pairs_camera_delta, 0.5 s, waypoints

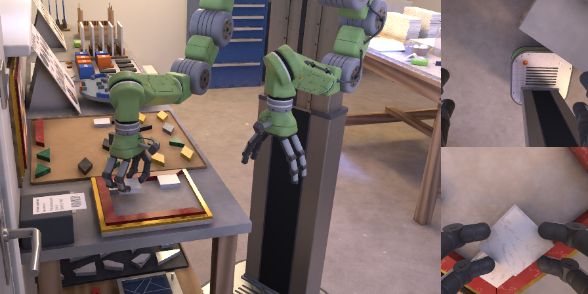R -233 98 1324, -5 91 41, -45 34 -83, 42, tips 19 -29 132, 18 29 131, -18 29 131, -18 -28 131. L 130 47 1277, -5 92 40, -76 -29 59, 126, tips 18 74 147, 18 -74 147, -18 -74 147, -18 74 147. Base. Camera 682, 5 -92 -40

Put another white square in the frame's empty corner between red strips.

R: position x=+4 y=+38 z=-66 rotation rx=-0.7 ry=+0.6 rz=+0.0 grip=-14 thumb thumb_x=+0 thumb_y=+11 thumb_z=-4 index index_x=+0 index_y=-15 index_z=-6 middle middle_x=+0 middle_y=-15 middle_z=-6 ring ring_x=+0 ring_y=+14 ring_z=-6 | L: position x=+0 y=+0 z=+0 rotation rx=+0.0 ry=+0.0 rz=+0.1 | base forward=+0 left=+0 turn_left=+0.0
